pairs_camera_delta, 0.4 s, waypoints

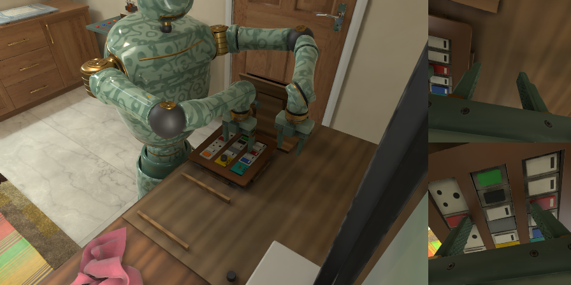R 86 3 1039, 0 76 65, 81 38 -45, 91. L 253 17 962, 1 77 64, 81 37 -46, 57. Base. Camera 740, -1 -77 -64

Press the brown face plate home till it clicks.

R: position x=-10 y=+10 z=-11 rotation rx=-0.1 ry=-0.1 rz=+0.2 | L: position x=+0 y=+0 z=+0 | base forward=+0 left=+0 turn_left=+0.0
